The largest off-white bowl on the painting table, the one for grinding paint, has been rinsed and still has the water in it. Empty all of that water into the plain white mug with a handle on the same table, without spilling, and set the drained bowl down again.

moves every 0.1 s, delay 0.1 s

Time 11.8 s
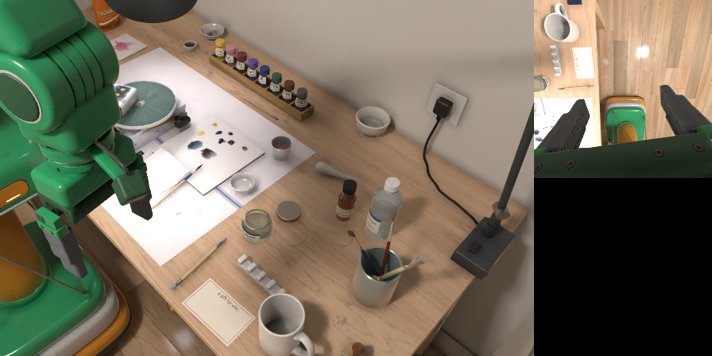C547 R457618333503599490445493417094e395543370

hold
R497502501500499500500
R493505502499498499500
R487511504498497498500
R481516507497495496500
R477520511497494495500
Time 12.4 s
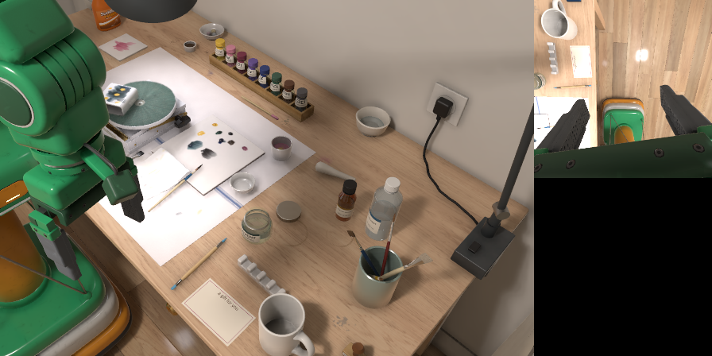C547 R453622334505599487448492415094e390543368

R478522514496493495500
R478524517496493495500e459514492
R482526523497492494500e461520491
R488528529497491493500e468520496
R493529534497491494500e478517502
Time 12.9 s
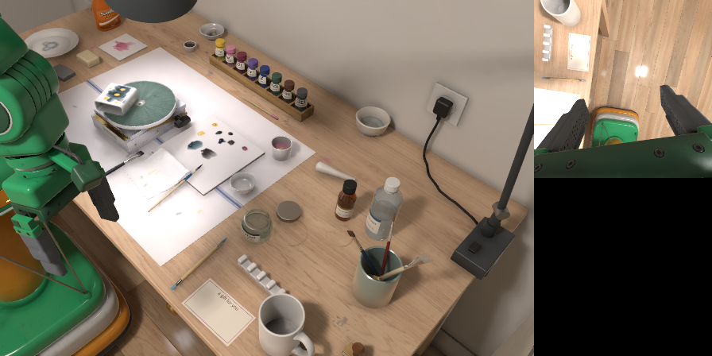C547 R443636344518597481459490409094e368549364

R499529539497491493500
R505528542497490493500
R511526543498490493500
R516525544499490493500
R520524545499489493500
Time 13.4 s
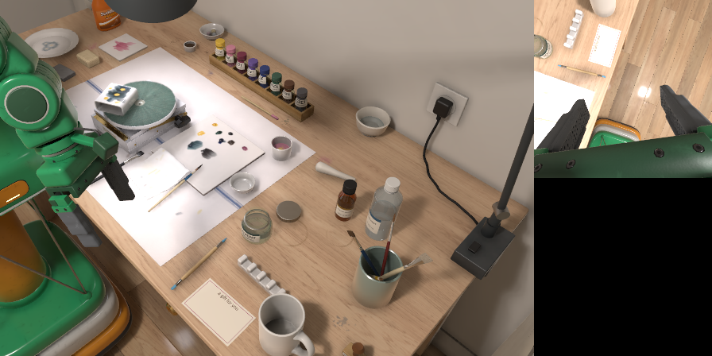C547 R445651366533592479475487404094e365553370

R523521543498489493495e535492537
R525519542499489493500e537495538
R528517542499489493492e535501534
R529516543499489494500e530511520
R530515543500489494495e527518507
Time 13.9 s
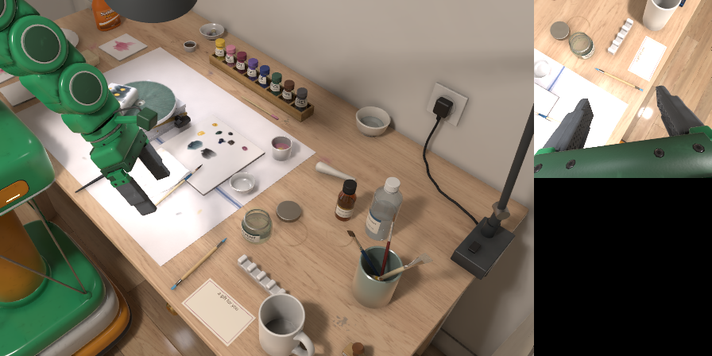C547 R459661390548586484493486401084e383550389

R533514542500489493500
R535512541500489493496
R536510541500490493500
R537510542500489493495
R537511541499489494500
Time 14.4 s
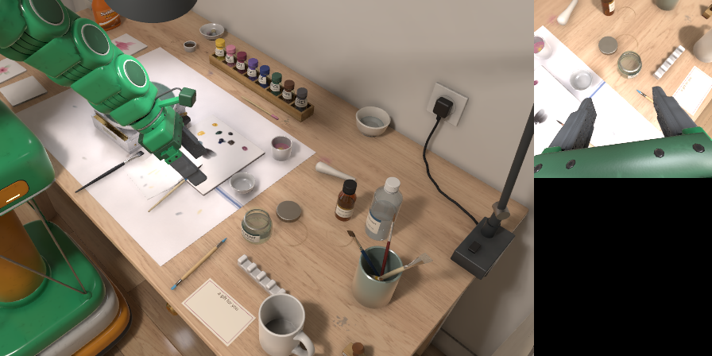C547 R476669414559581495511486402070e397563390

R537510541499489494495
R537509541500489494500e529524512
R538509540501489494495e530523514
R539509539501489494500e529523516
R538509539500489494495e529522518
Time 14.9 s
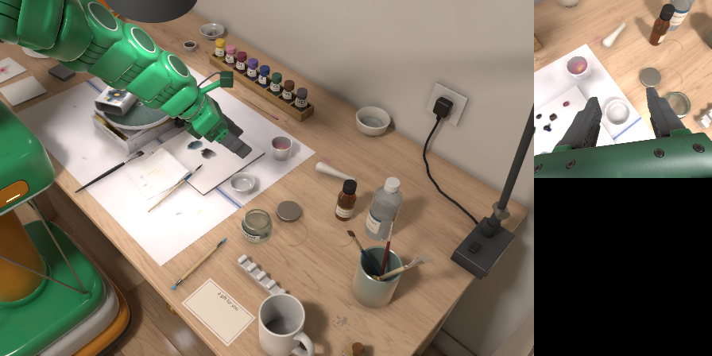C547 R495675437565575508530484406060e414576397

R539509539500489495500
R539508539501490495496
R539507538501490495500
R539509538501489495495
R541507537501489495500
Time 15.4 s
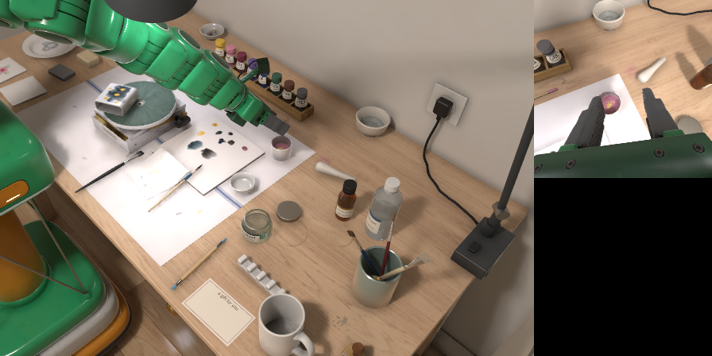C547 R515680459567570523547482414046e430584412

R540507538501489496500
R540507538501489496500
R540506536501490495500
R539508535501490496500
R537506532501491496500
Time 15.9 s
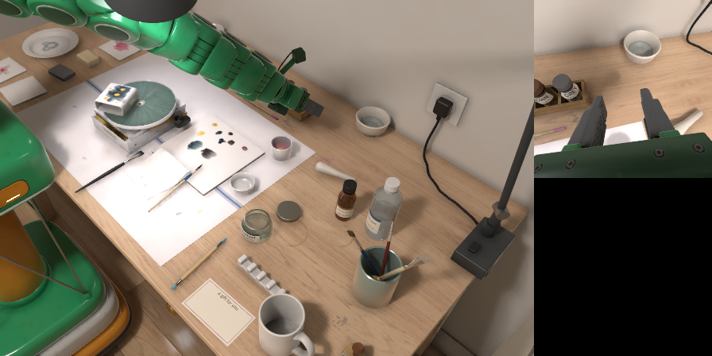C547 R535684480565566538563481425046e444594431

R533506528501492497500
R527504522500494497500
R520502516500496497500
R512501510500498498500
R506499504500499498500
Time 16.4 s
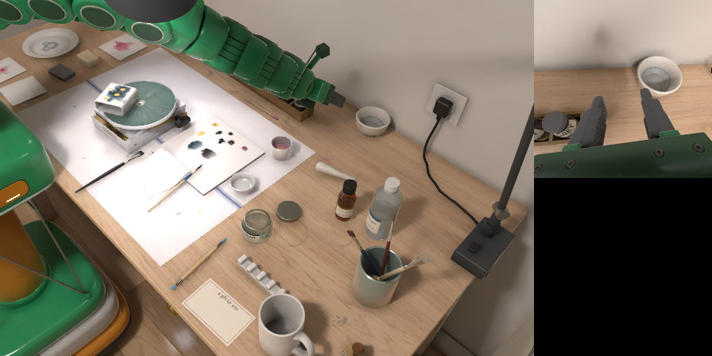C547 R549688492561564546571480433046e453605447

hold
R501499500
hold
R503500500
R507501498
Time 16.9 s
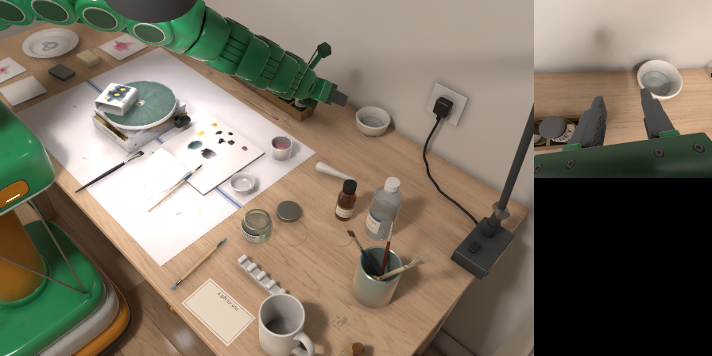C547 R549688493562563546572479433046e454606449

R514504496
R524509496500502500500e511521514
R529515499e514530521
R528518506500502500500
R525519509
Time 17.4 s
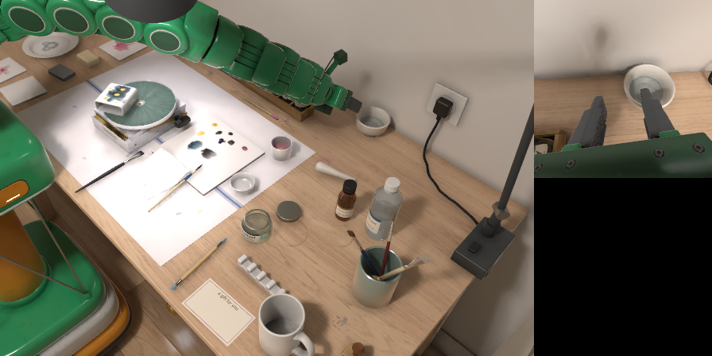C547 R560693492562564545571479432046e459614454

R521517511
R516516510
R514511507
R509509507
R505505505
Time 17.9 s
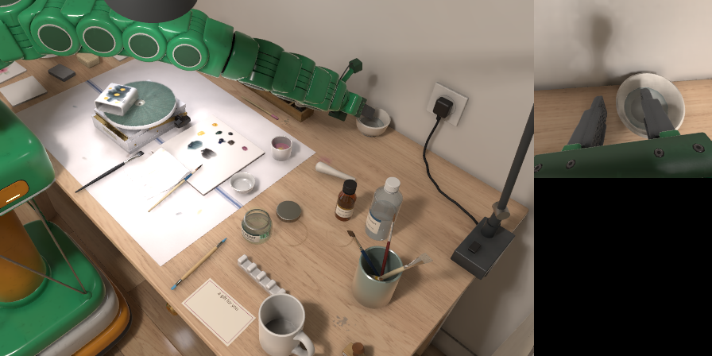C547 R570701497562564545570479432046e466629462

R503503501
hold
R501500500
hold
R500500500500500500460
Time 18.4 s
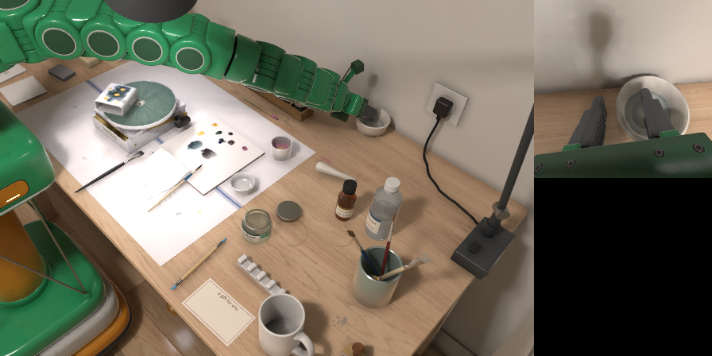C547 R571702498563564545570479432046e467632463

R499500500500500500460
R500500500500500500462
hold
hold
hold
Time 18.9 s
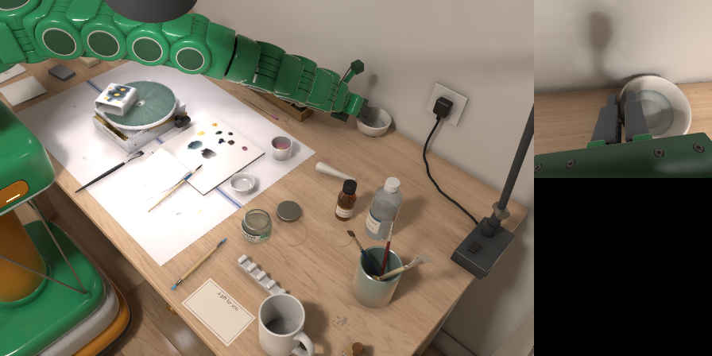C547 R571702498563564545570479432012e467632463

R499498500
R499495500
R499489499
R498482497e496486497
R496476496
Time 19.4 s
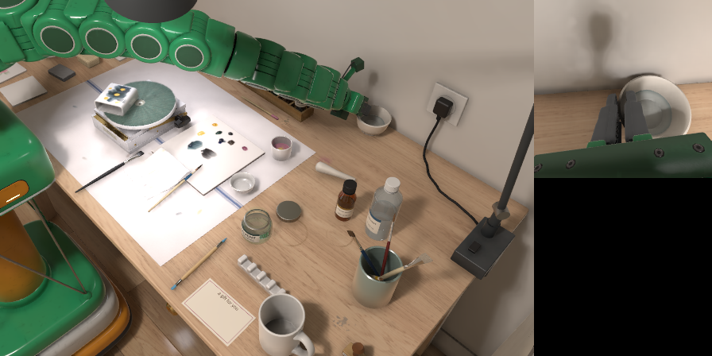C547 R570700498563564545570480431012e466630463

R494472494
R493473493
R494483494
R497488496
hold
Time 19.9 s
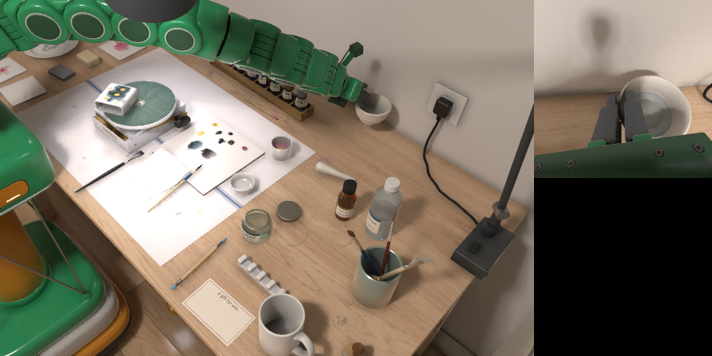C547 R568688495563564545570480431012e464618459

hold
hold
R500499500500500499500
hold
hold
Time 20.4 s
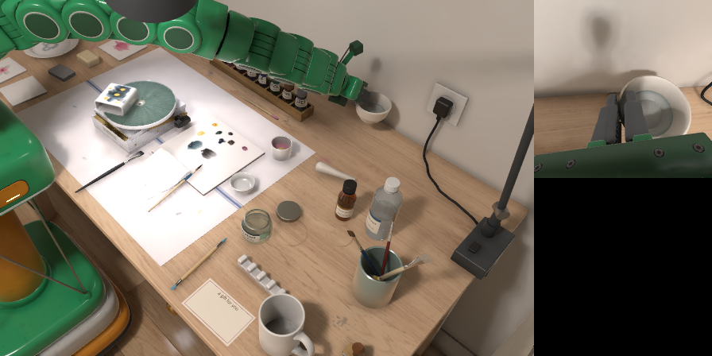C547 R567687495563563545570479431012e464616458

R498495500
R495490500500502500500
R491483500500504500500
R487478500500505500500
R484472497499506500500e484464494
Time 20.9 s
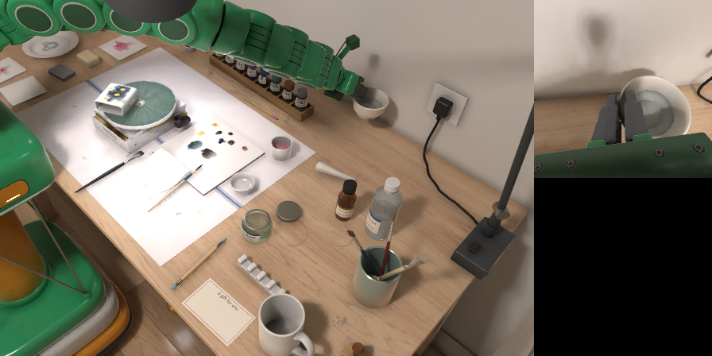C547 R565682495565563543567479429012e462611457

R479473496499507501500
R477469494500508500500
R471473490500507500500
R468473488500507500500
R464473483499509500500
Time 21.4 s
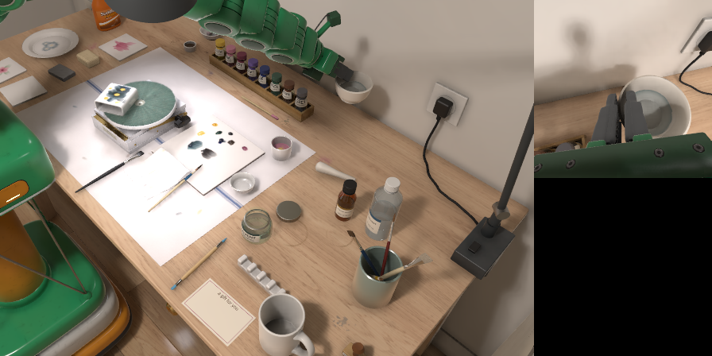C547 R552667491570563533556479420012e452589452

R460477478499509501500
R458479473499509501500
R458482472500509501500
R458486470500508500500
R458488468500508500500
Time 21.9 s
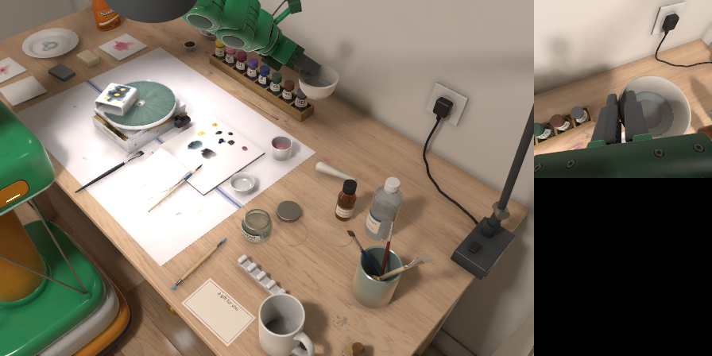C547 R530656478575563521542479412012e435568447

R459492466499508501500
R460493464499508501500e469481487
R462497462499507501500e472485483
R464499460500507501500e473489477
R466502458500507501500
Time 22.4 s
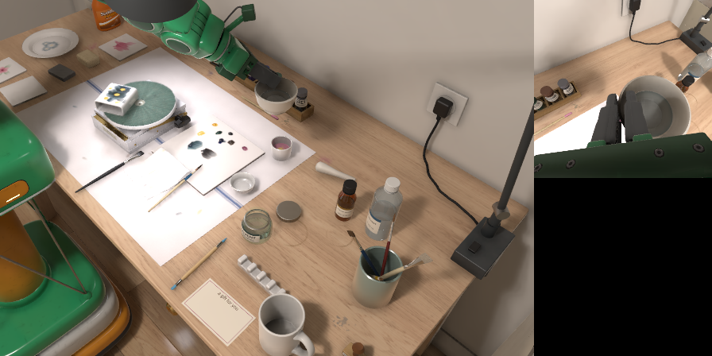C547 R508652459577563510530479407012e418558436

R468503457499507501500
R473505455499506501500
R477508452500506500500
R482509450500506500500e487506461
R487511449500506501500
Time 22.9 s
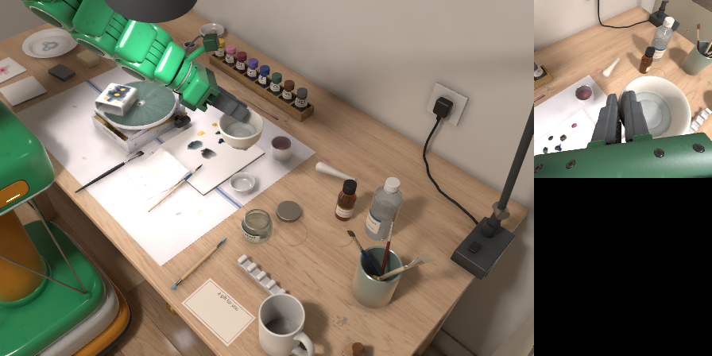C547 R493655434578563501518479404012e406558416

R494513448499506501500
R500514448499506500500
R507514448500505500500
R513514449500504500500
R519516452499504500500e513517472
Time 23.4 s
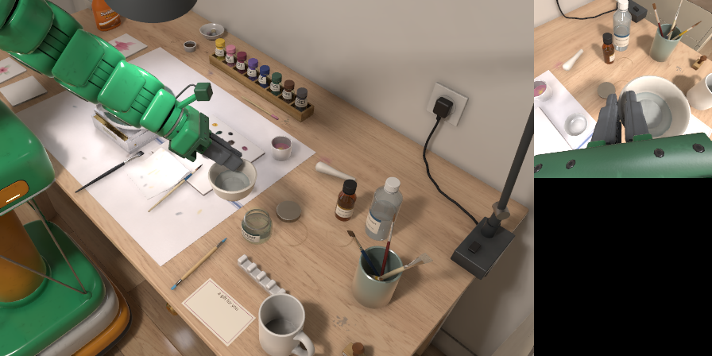C547 R493662406577563494509480402012e404565394

R523516456499504500500
R527513460500504500500
R528513464500503500500
R526510470
R522507477499502500500
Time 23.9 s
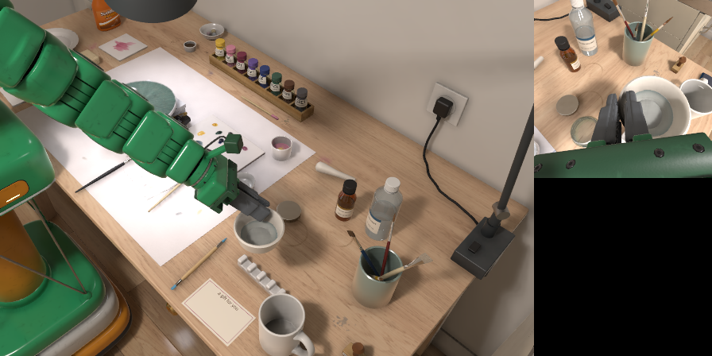C547 R506670384577563489503480402012e412574381

R515506486
R510503492
R505501497
hold
R500499500
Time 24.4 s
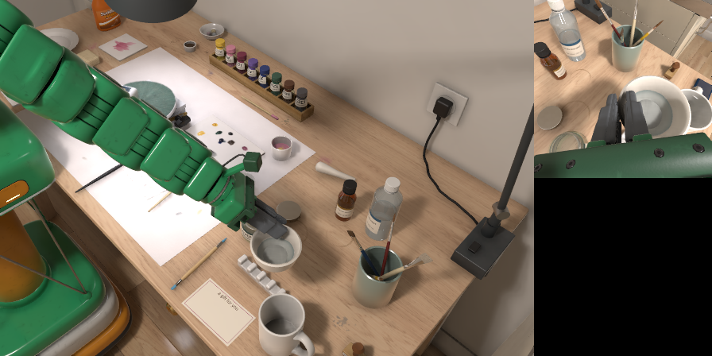C547 R512673378576564488502479402012e418578378

hold
R500499499
R500498497502500500500
R501497494504500500500
R502496489507500500500
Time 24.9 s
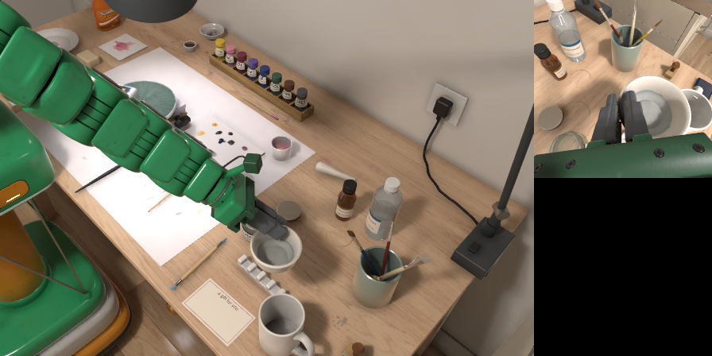C547 R512673377576564490502481402012e417579377

R503495484511501501500
R504493479515501501500
R503493478517500501500
R503494478517501501500
R502496481518501501500
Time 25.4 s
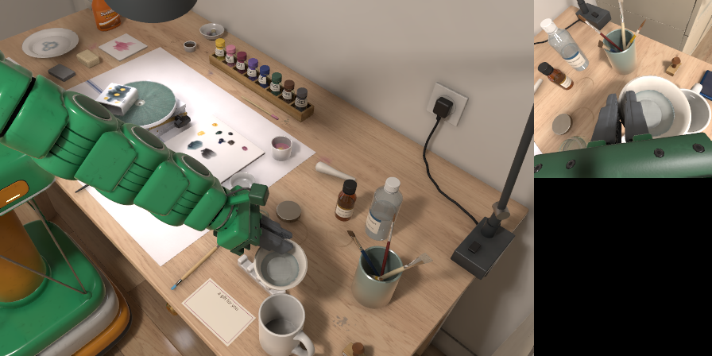C547 R514670367575566506501507400012e413581365

R502496484518501501500
R501497488518500501500
R501496490517501501500
R501497492517501501500
R501496492518501501500
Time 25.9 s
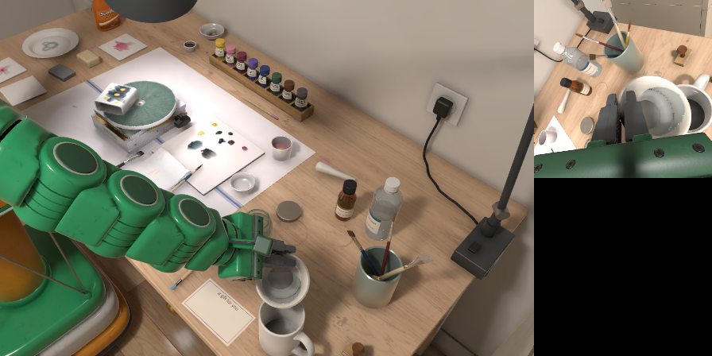C547 R515669360573563527499540408012e411587355

R501497493518501501500
R501497493518501501500e507514489
R501497493518500500500e508513488
R501496491518501500500
R501498492518501501500
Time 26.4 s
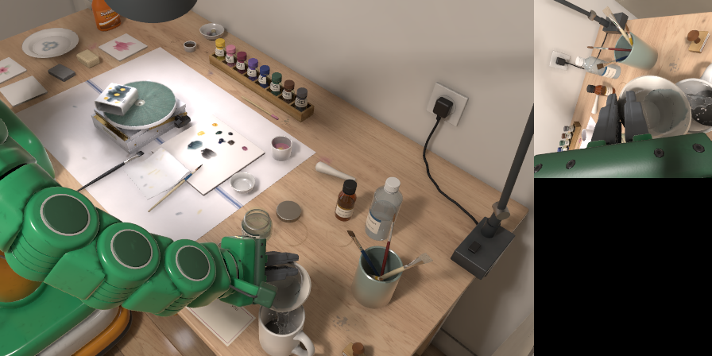C547 R515667356572552546497569427012e414594349

R501496490518501500500e508519489
R501498490518501500500e508519486
R500498490518501501500
R500496490518501501500
R501497489518501500500
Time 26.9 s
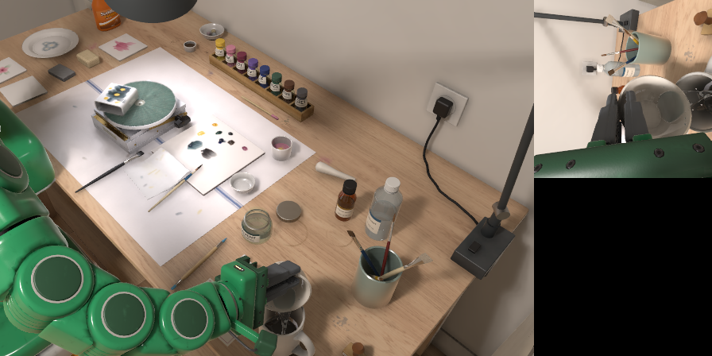C547 R515666351573535559494589455012e418604342

R501497489518500500500
R500498488518500500500
R500497489518501500500
R501500490516501500500
R500499491513501500500
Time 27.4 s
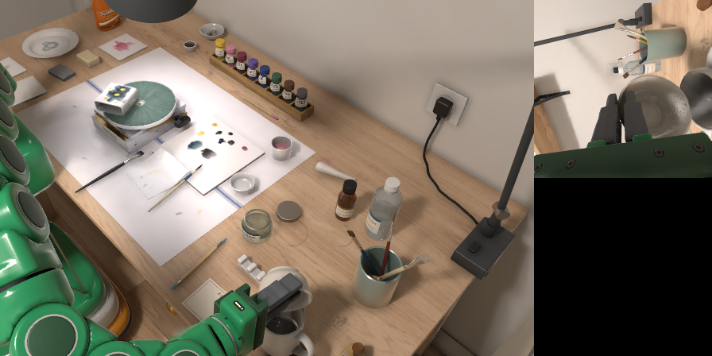C547 R516665345573514567493599487011e421618337

R500499493509501500500
R500500495506500500500
R500500498504500500500
hold
R500498500
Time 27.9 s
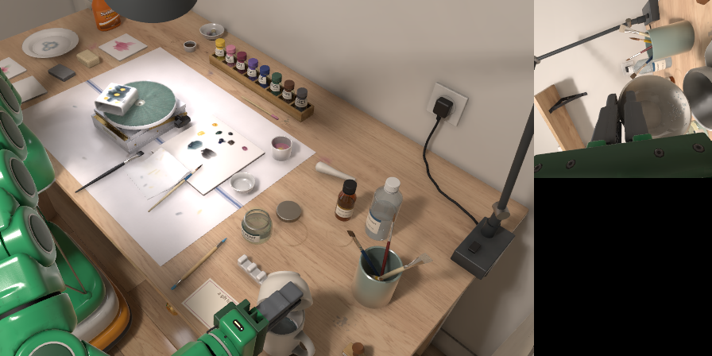C547 R516665343573506568492600500011e422626334

hold
hold
hold
R500500502498500500500
R500499504495500500500
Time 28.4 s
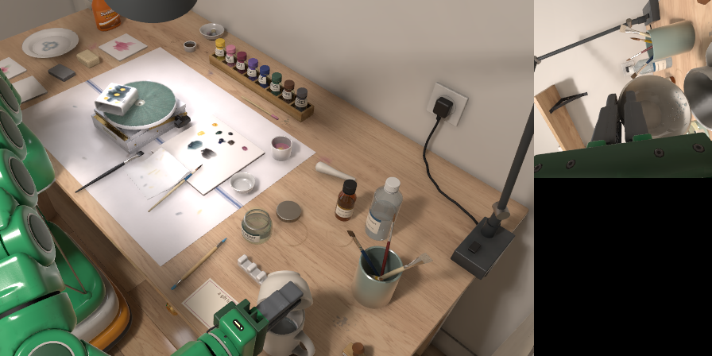C547 R516665343573506568492600499011e422625334

R500499507491499499500
R499500509488499499500
R499500511485499500500
R500499512482500500500e495473513
R499499513481499500500
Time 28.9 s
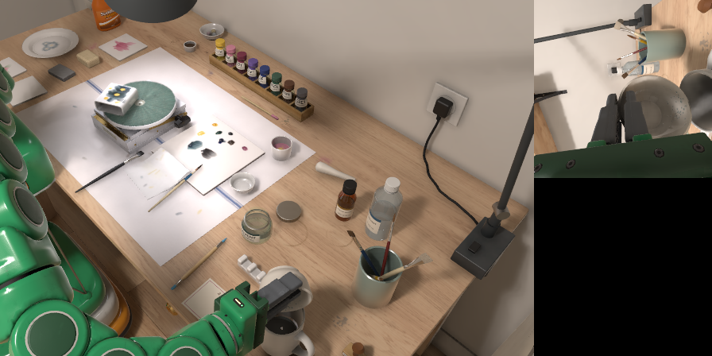C547 R516664347573520566494597477011e421617337

R499500512481499500500
R499497511482499499500
R499497510482499499500
R497497511481500500500
R495497511481500500500
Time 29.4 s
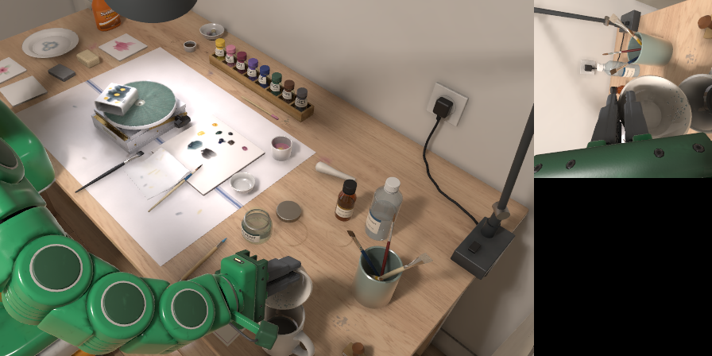C547 R515664353572541556496583445011e417602343

R491494515481499499500
R486493518482498499500
R479490524482498500500
R475489527483498500500
R471487531483497499500
